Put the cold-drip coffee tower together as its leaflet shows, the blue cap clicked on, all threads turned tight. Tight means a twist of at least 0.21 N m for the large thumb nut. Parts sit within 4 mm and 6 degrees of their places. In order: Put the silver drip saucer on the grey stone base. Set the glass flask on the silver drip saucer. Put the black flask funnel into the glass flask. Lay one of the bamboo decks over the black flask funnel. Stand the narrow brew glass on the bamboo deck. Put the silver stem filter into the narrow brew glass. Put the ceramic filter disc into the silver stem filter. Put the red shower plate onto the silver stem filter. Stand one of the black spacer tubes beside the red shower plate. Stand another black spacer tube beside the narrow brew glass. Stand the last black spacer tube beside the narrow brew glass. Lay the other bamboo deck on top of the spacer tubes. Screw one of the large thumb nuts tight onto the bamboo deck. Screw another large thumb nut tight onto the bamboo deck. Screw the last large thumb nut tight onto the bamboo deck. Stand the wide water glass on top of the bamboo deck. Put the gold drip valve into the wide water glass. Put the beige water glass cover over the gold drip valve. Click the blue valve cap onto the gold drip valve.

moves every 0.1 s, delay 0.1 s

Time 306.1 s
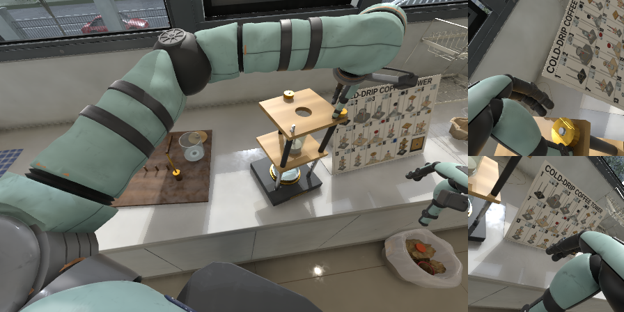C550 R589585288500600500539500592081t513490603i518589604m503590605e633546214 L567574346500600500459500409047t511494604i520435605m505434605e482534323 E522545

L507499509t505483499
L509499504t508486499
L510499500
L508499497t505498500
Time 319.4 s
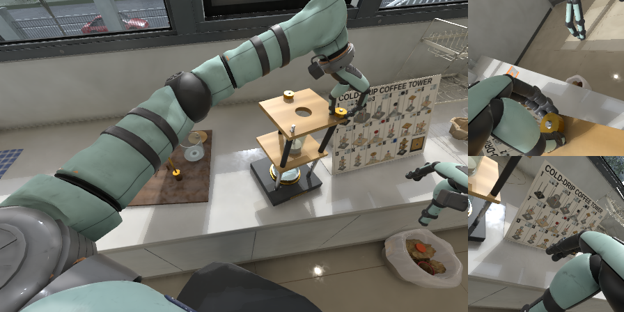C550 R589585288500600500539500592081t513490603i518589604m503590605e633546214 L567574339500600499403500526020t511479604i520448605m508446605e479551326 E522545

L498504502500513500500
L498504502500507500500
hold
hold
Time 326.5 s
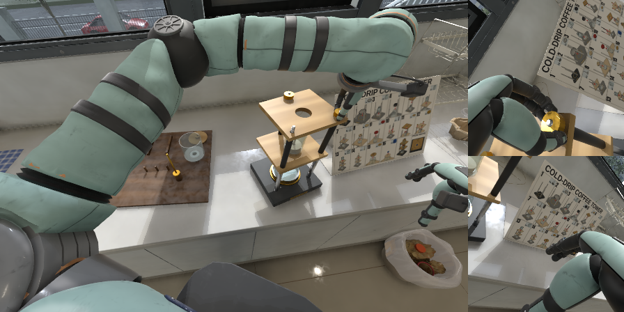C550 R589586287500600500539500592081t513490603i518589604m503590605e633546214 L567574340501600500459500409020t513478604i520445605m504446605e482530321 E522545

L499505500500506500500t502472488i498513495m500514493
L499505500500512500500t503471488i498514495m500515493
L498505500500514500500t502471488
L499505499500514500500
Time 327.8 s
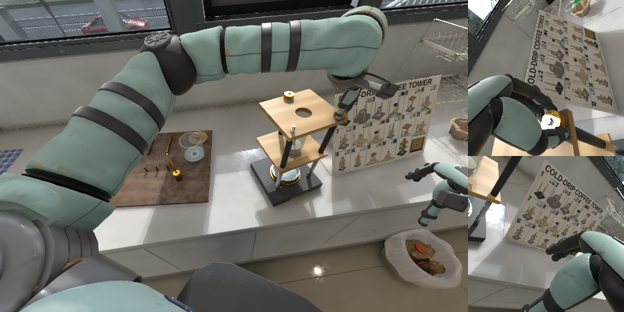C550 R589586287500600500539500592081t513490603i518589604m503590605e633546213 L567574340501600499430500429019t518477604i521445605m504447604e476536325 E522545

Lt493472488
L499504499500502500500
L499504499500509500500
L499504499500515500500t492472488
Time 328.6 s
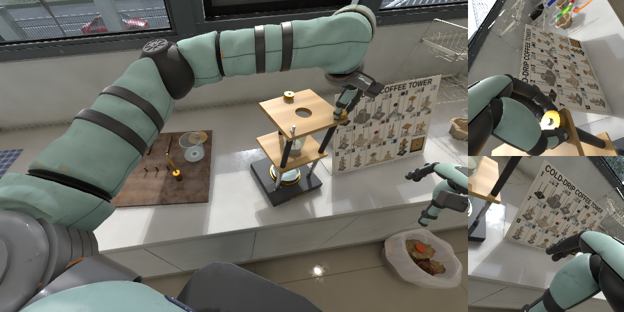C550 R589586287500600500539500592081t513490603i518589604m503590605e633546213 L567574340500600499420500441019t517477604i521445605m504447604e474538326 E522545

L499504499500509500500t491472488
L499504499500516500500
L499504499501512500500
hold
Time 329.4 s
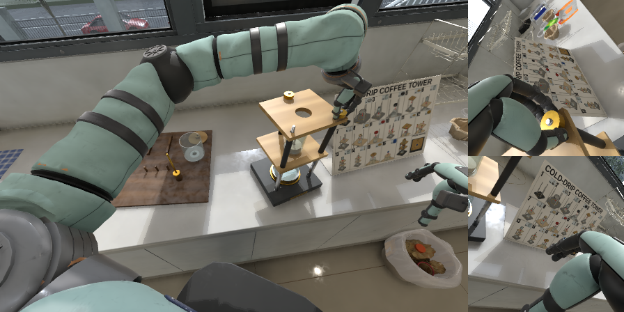C550 R589586287500600500539500592081t513490603i518589604m503590605e633546214 L567574340500600500412500453019t516477604i521445605m504446604e473540327 E522545

L499499499t500501500i500499500m500499500
L499499499t500501500i500499500
L499498499t500501500i500498500m500498500
L498495498t499501500i500498500m500497500
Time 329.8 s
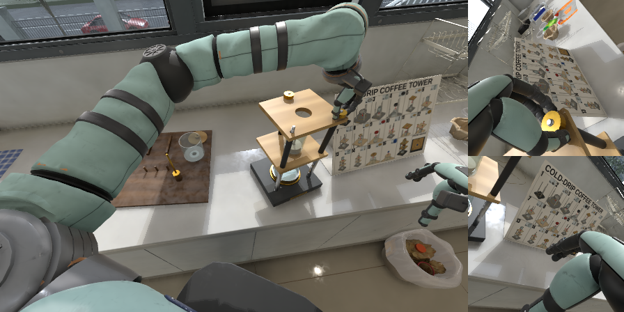C551 R589586287500600500539500592081t513490603i518589604m503590605e633546213 L567574339500600500412500453023t517480604i521444605m504445605e473540327 E522545

L498492499t498504500i500494500m500493500
L498490499t497508500i500492500m501489500
L498490499t497506500m501492500
L499492499
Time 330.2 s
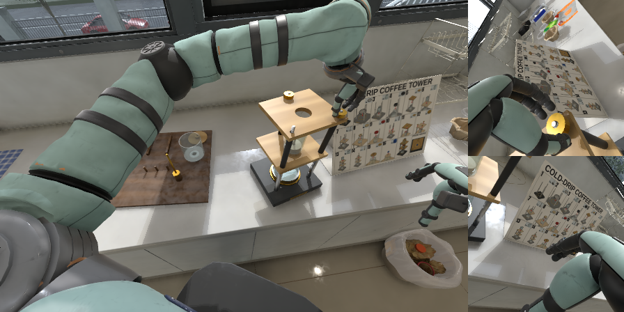C550 R589586287500600500539500592081t513490603i518589604m503590605e633546213 L567571339500600500411500454036t515485604i521437605m504436605e473539326 E522545

L499494499t498501500
hold
L498497500
L498498500
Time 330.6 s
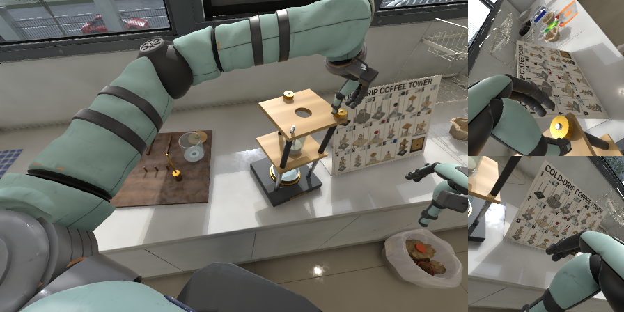C550 R589586287500600500539500592081t513490603i518589604m503590605e633546213 L567569339500600500411500454040t513487604i521435605m505434605e473538326 E522545

hold
L498499499500499500500
L499499499500492500500
L499499499500484500500
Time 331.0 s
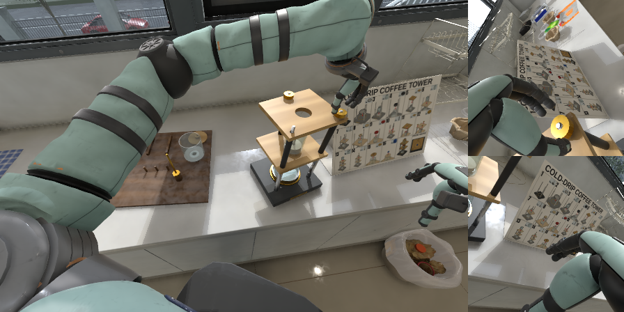C550 R589586287500600500539500592081t513490603i518589604m503590605e633546213 L567569339500600500412500453040t513487604i521435605m505434605e473538326 E522545

L498499499500480500500
L498499499500481500500
L499503499500489500500
L499507499
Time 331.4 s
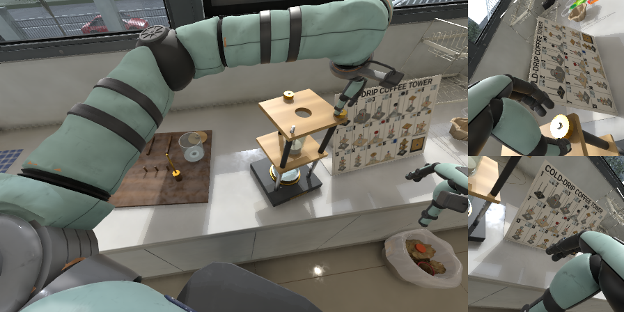C550 R589586287500600500539500592081t513490603i518589604m503590605e633546213 L567570339500600499429500430040t513487604i521435605m505434605e475533325 E522545

L498508500
L498507500
hold
hold
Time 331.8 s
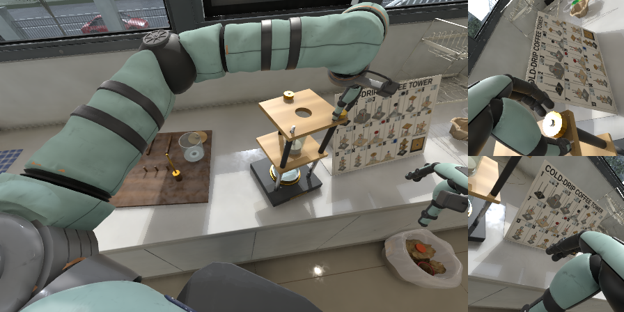C551 R588586287500600500539500592081t513490603i518589604m503590605e633546213 L567574339500600499429500429040t513487604i521435605m505434605e475535325 E522545

hold
hold
L498499499t500497500i499502500m501502500
Lt500495500i499505500m501504500
hold
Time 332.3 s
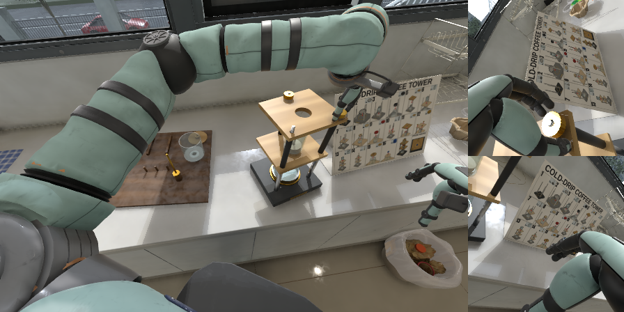C550 R588586287500600500539500592081t513490603i518589604m503590605e633546213 L567573339500600500429500429040t513487604i520435605m505434605e475535325 E522545

Lt500496500i500504500m500504500
Lt500496500i500504500m500504500
Li500504500m500504500
Lt500497500i500504500m500504500
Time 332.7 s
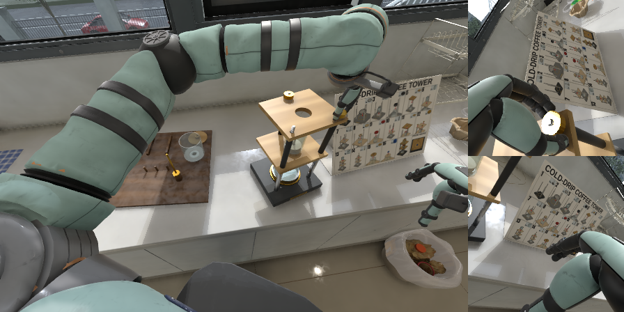C550 R588586287500600500539500592081t513490603i518589604m503590605e633546213 L567574339500600499429500429029t513482604i520440605m506439605e475535325 E522545

Lt500497500i500504500m500504500
Lt500496500i500499500m500504500
Lt500501500m500504500
Lt500494498i500503499m500502499
Lt501482495i499510498m499507497
Lt502477493i499512497m499509496
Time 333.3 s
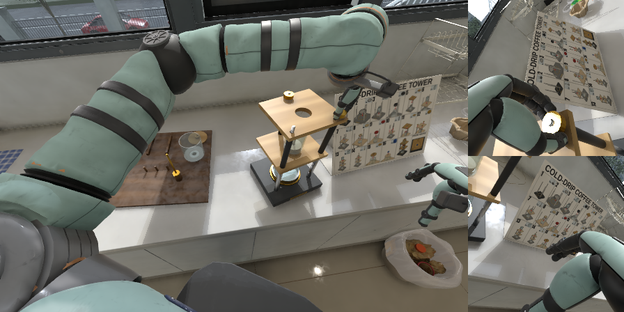C550 R588586287500600500539500592081t513490603i518589604m503590605e633546213 L567574339500600500429500429023t513479604i520443605m506444605e475535325 E522545

Lm499509496
Lt502478493i498511497m500510496
Lt502478492m500511496
Lt502477492i498512497
Lt502476491i499512496
hold
L499499500t502475491i498513496m499512496
L499501500t502474490m499512495
L499503499t503472489i498514496
L499504500t503470487i498515495m500513494
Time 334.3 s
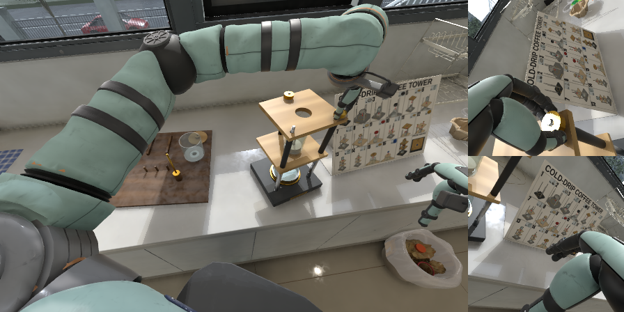C550 R589586287500600500539500592081t513490603i518589604m503590605e633546213 L567574339500600500429500429020t513478604i520445605m505445605e475535325 E522545

L499505500500501500500
L499505500500506500500
L499505500500512500500
L499505500500514500500
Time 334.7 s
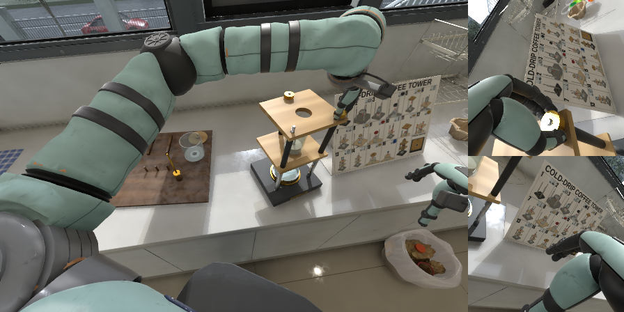C550 R589586288500600500539500592081t513490603i518589604m503590605e633546214 L567574340500600500426500432020t514477604i520445605m505445605e475536326 E522545

L499504500500514500500
L499504499500509500500
Lt498471488i498517494
L500504499500501500500
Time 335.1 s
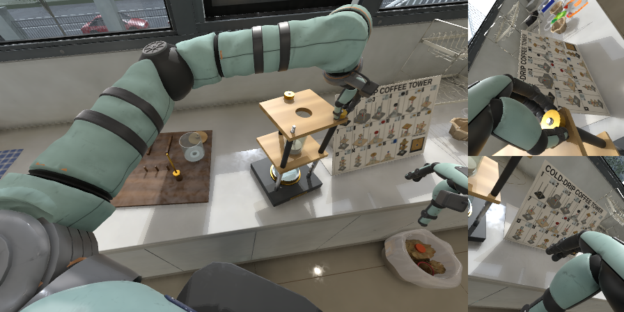C550 R589586288500600500539500592081t513490603i518589604m503590605e633546214 L567574340500600500416500446019t517477604i520444605m505446604e473539327 E522545

hold
L500504499500502500500
L500504499500509500500t496472488i496516494
L499504499500515500500
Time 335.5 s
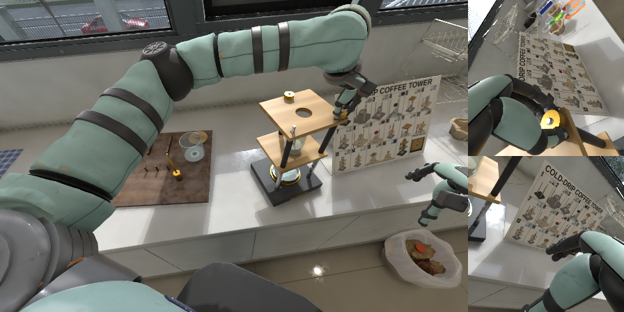C550 R589586287500600500539500592081t513490603i518589604m503590605e633546213 L567574340500600500414500449019t517476604i521445605m505446604e473539327 E522545

L499504499500511500500
hold
hold
L499504500t494472488
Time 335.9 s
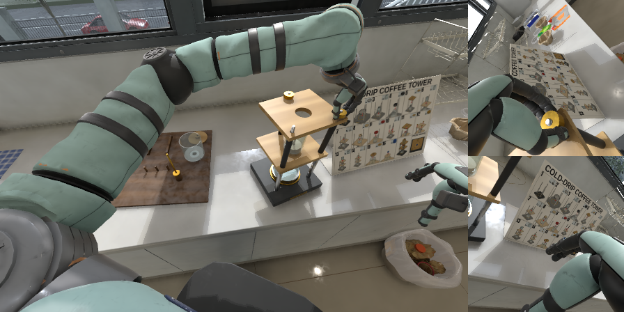C550 R589586287500600500539500592081t513490603i518589604m503590605e633546214 L567574340500600500409500459019t517476604i519445605m505445604e472541327 E522545

Lt496478492i499512496m500510496
L499501500t498492498i500504499m500504499
L499499500t500501500i500499500m500499500
Lt500501500i500499500m500499500
L498498499t499501500i500498500m500498500
L498495499t499501500i500497500m500497500
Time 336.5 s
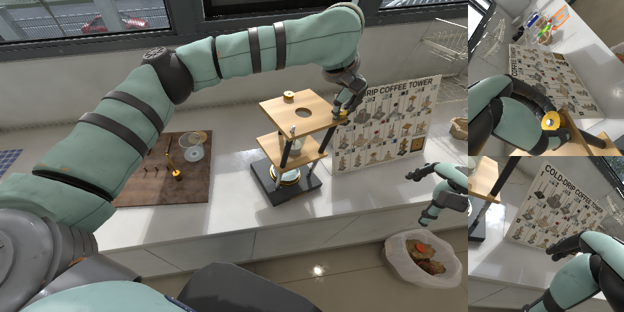C550 R589586287500600500539500592081t513490603i518589604m503590605e633546213 L567574339500600500408500460023t518479604i519443605m504444605e472541327 E522545

L498492499t498505500i500494500m500494500
L498490499t496509500i500493500m501492500
L499489499t496508500
L499491500t497504500
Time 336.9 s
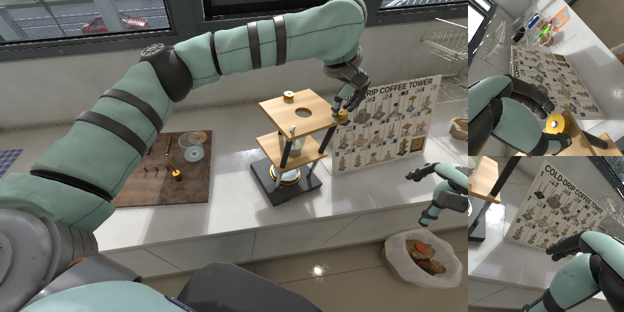C551 R589586287500600500539500592081t513490603i518589604m503590605e633546213 L567571339500600500408500460036t516485604i519437605m505437605e472540327 E522545

L498495500t498501500
L498497499
hold
hold
Lt500497500i501503500m500502500
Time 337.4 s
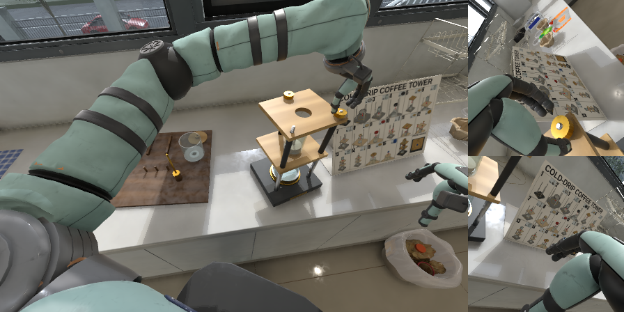C550 R589586287500600500539500592081t513490603i518589604m503590605e633546213 L567569339500600500408500460040t513487604i519435605m505435605e472539326 E522545

Lt500491500i501508500m500508500
Lt500493500i500506500m500506500
Lt500491499
L498499499t499500500i500502500
Lt499497500i500505500m500504500
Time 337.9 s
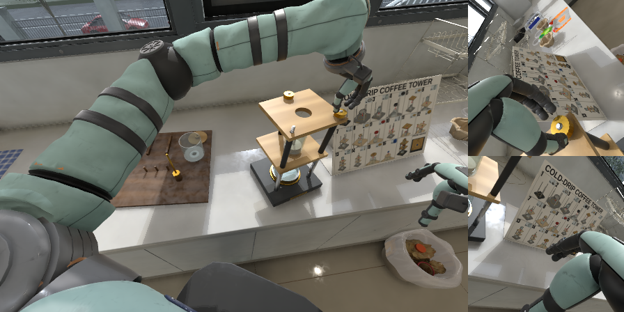C550 R589586287500600500539500592081t513490603i518589604m503590605e633546213 L567569339500600500408500460026t513480604i520441605m505441605e472539326 E522545

hold
Lt500497500m500504500
Lt501496500i500503500m500501500
Lt502485496i499508498m500507498
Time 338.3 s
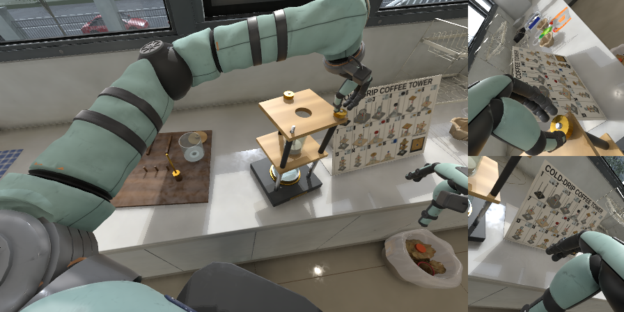C550 R589586287500600500539500592081t513490603i518589604m503590605e633546213 L567569339500600500408500460020t512477604i520446605m505444605e472539326 E522545

Lt500499500i500501500m500500501
Lt501491498i499504499m500505499
Lt499506502i501496501m500498501
L499499499
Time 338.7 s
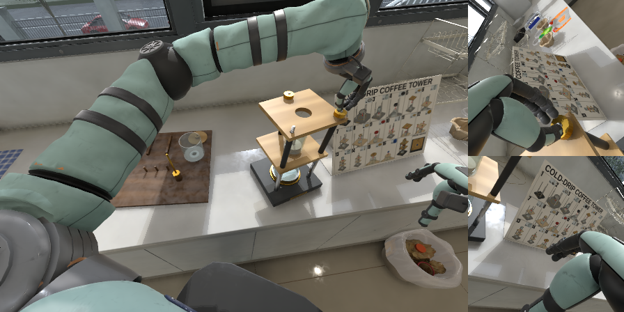C550 R589586287500600500539500592081t513490603i518589604m503590605e633546213 L567569339500600500408500460010t513470603i520450605m505447605e472539326 E522545

hold
L498500499i500498500
hold
hold
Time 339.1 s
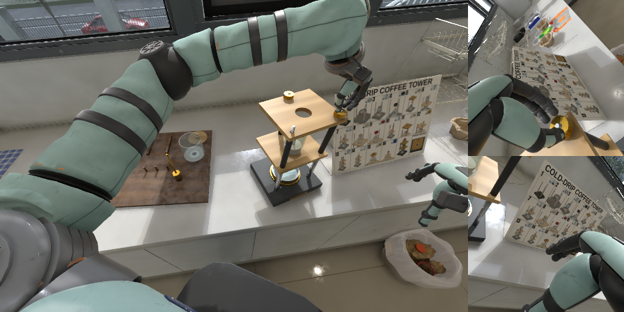C550 R589586287500600500539500592081t513490603i518589604m503590605e633546213 L567570339500600500408500460015t513474604i520447605m505447605e472539327 E522545

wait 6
L499501499
L499503499
L499503499
L499504499
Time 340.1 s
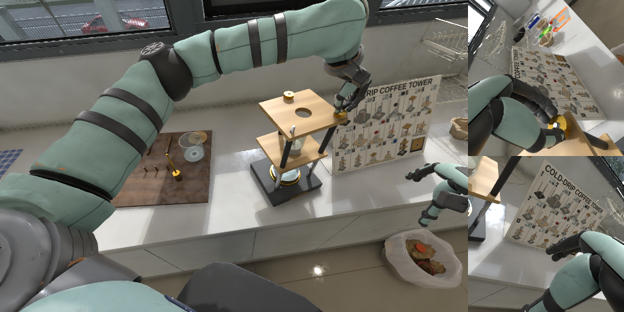C550 R589586287500600500539500592081t513490603i518589604m503590605e633546213 L567571339500600500408500460016t513475605i520446605m505447605e472539327 E522545

L498506499
L498508499
L498510499m500499502
L499512499
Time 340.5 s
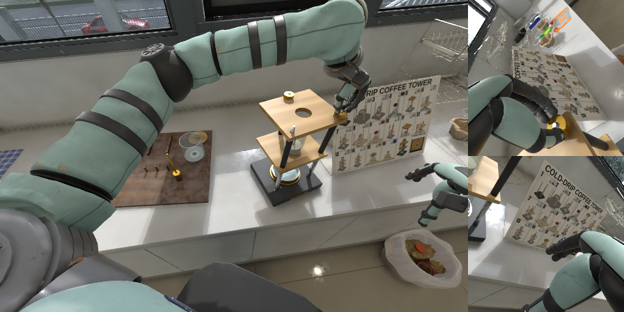C550 R589586287500600500539500592081t513490603i518589604m503590605e633546214 L567571339501600500408501460016t512474604i520446605m505446604e473540327 E522545

L499512500
Lt501500500m501497502
Lt501495499i500502500m500500501
Lt501490497i499505499m500502500
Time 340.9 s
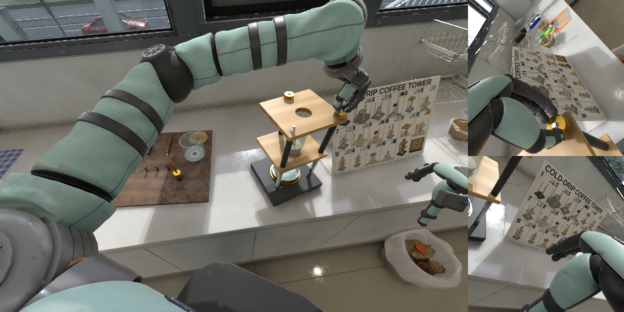C550 R589586288500600500539500592081t513490603i518589604m503590605e634546214 L568571340501600500408501460015t512474604i520446605m505446603e473540328 E522545

L499512500499501501500t502484495i499507498m500505499
L499512500499506501500t502482494i499508497m500507499
L499513500499511501500t502484495m500506499
L499513500499513500500
L499514500500513500500i499507498
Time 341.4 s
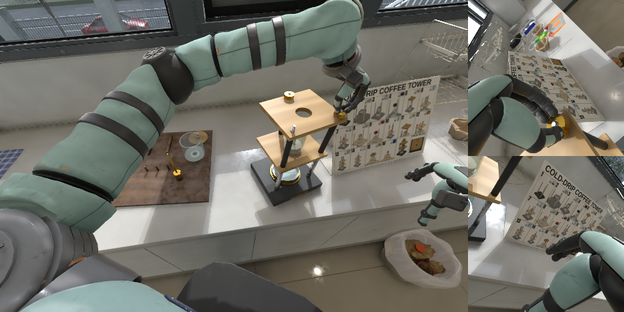C550 R589586288500600500539500592081t513490603i518589604m503590605e634546214 L568571340501600500405501468013t514472603i520447605m505446603e473542328 E522545

L500514500500513501500t500486496i499507498m500502500
L501514500500513501500t499489497m500499501
L501514500500509501500t499491497i500507499m500498501
Lt498493498i500505499m500497501
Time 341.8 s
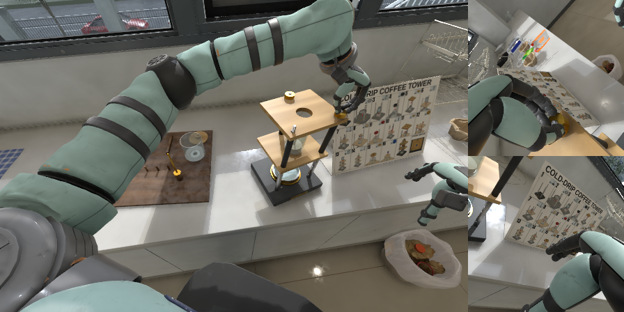C550 R589586288500600500539500592081t513490603i518589604m503590605e634546214 L568571340502600500401502486010t516471603i519446605m505451603e474545328 E522545

Lt497495498
Lt497495499i500504499m500497501
L501514500500502501500
L501514500500507501500t498491498i500506499m500499501
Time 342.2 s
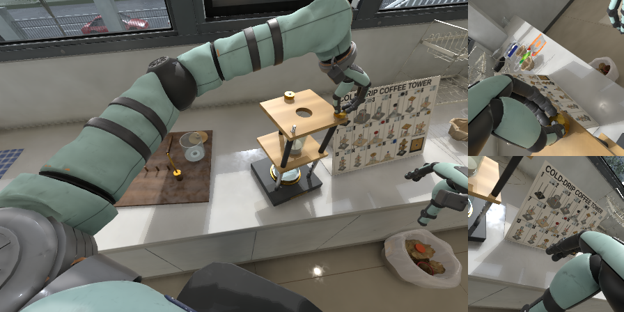C550 R589586288500600500539500592081t513490603i518589604m503590605e634546214 L567571340502600500401502488011t516472603i519446605m505450603e474545328 E522545

L501514500500512501500t498488497i500507499m500501500
L501514500500514501500t498488496
L501514500500513501500t498489497
L500515500500509501500t497491497i500505499m500499500
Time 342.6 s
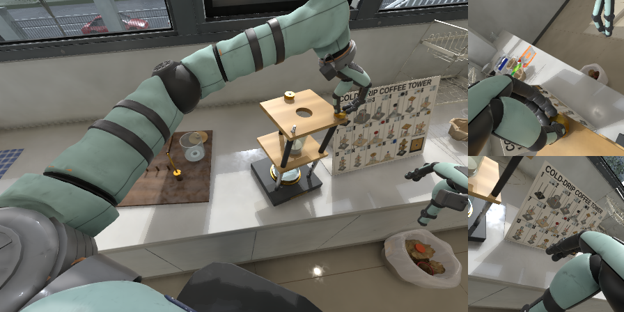C550 R589586288500600500539500592081t513490603i518589604m503590605e634546214 L568571340502600499400502504011t517471604i519446605m505450603e476546328 E522545

Lt497493498i500504499m500498501
Lt496495498m500497501
hold
L501514500501502501500t496492498m500499500
L500514500501507501500t497488497i500507499m500501500
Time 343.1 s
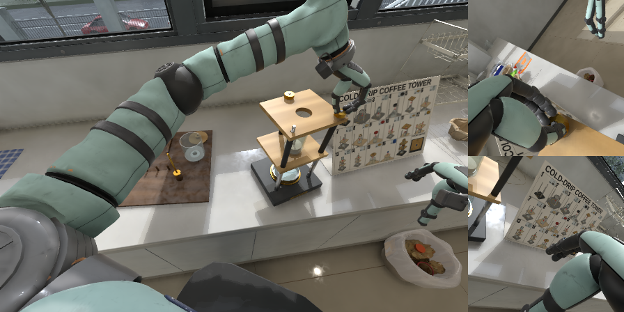C550 R589586288500600500539500592081t513490603i518589604m503590605e634546214 L567571340502600499400502509011t517472603i519446604m505450603e476547327 E522545

L500514500500512501500t498482494i500509498m500504499
L501514501500514501500i500510498
L501514502500513501500t498485495i499509498m500502500
L501513502500508501500t497489496i499506498m500499500
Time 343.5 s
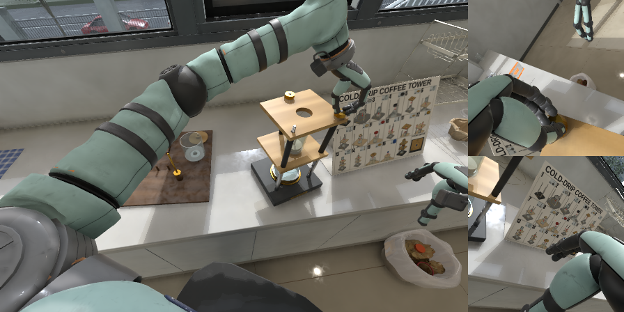C550 R589586288500600500539500592081t513490603i518589604m503590605e634546215 L567571340501600499403502523009t517471603i520447605m505452602e479548327 E522545

Lt496492498i500504499m500497501
Lt496495499i500503500m500495502
L501513502501501501500t495497499i500502500
Lt495498500m501495502
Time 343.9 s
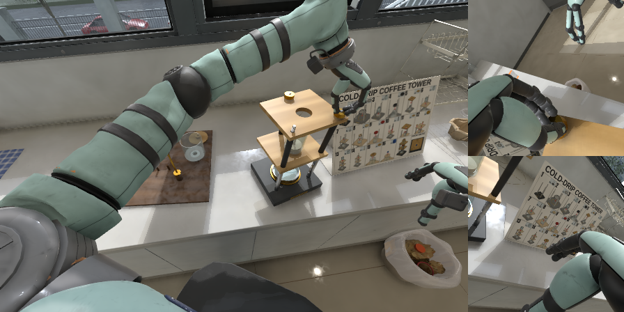C550 R589586288500600500539500592081t513490603i518589604m503590605e634546215 L567571340501600499404501529009t518471603i519447604m505451602e480548326 E522545

L501511502t495499500i500501500
L501508502t495498500
L500504502t495497499m500496502
L500501502t495496499i500501500
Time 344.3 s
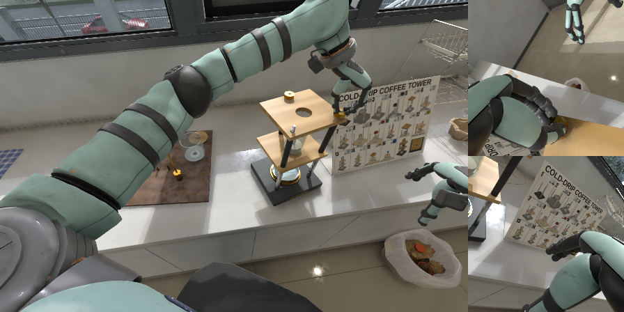C550 R589586288500600500539500592081t513490603i518589604m503590605e634546214 L567571340500600499404501530010t518472604i519448604m505450603e481548326 E522545

L500498502
L500495501
L500494500
L499494499t498499500
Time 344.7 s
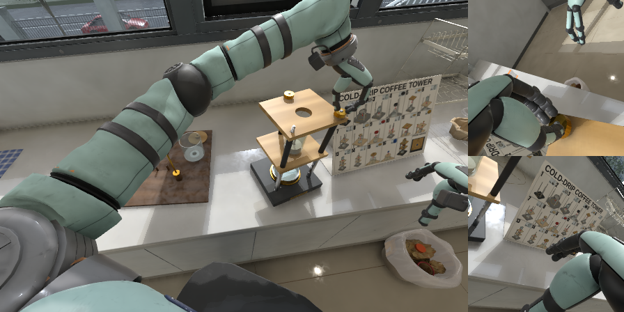C551 R589586287500600500539500592081t513490603i518589604m503590605e633546213 L567570339500600499405500530010t514469603i519448605m505447604e480547324 E522545

L498495498t499506502i501498501m500499501
hold
hold
hold
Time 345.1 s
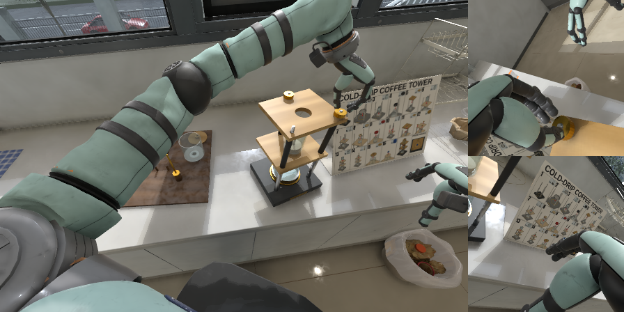C550 R588585287500600500539500592081t513490603i518589604m503590605e633545213 L567569339500600500405500530015t513473605i520447605m505446605e480546324 E522545

hold
hold
L495494499t500505500i500496500m500496500
L489491500500501500500t500511500i500490500m500490500
L478494502500504500500t500512500i500489500m500489500
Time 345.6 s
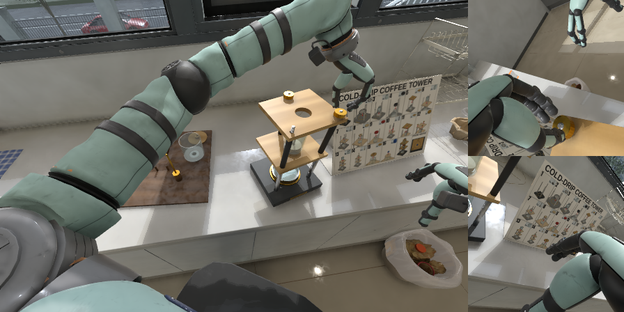C551 R588586287500600500539500592081t513490603i518589604m503590605e633546213 L566568339500600500405500530020t512477605i520444605m505444605e479546324 E522545

L465500504500507500500
L455503506500510500500
L449504507499512500500
L446504508499512500500e461507507
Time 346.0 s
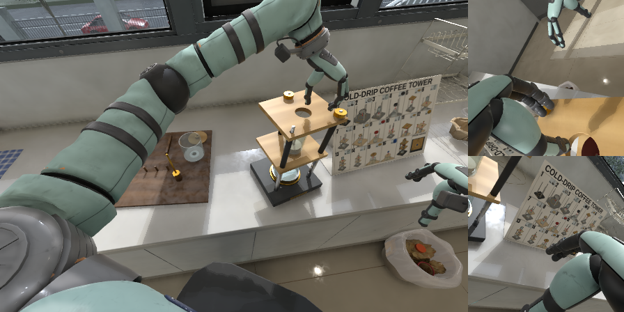C551 R588586287499600500539500592081t513490603i518589604m503590605e633546213 L550568342501600500409500541039t512487605i520435605m505435605e468548328 E522545

L446504509500512500500
L446504508499513501500
L447504508499513501500
L447504508499511501500
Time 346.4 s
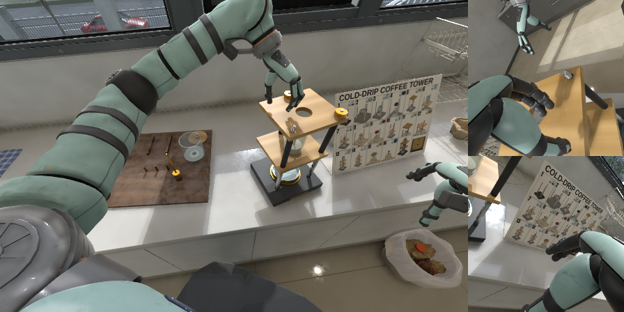C551 R589585287500600500539500592081t513490603i518589604m503590605e633545213 L527570346501600500418501557040t512487605i520435605m505434605e451551331 E522545

L446505507499510501500
L446507504500508501500
L447508502500505501500
L447510501499501501500
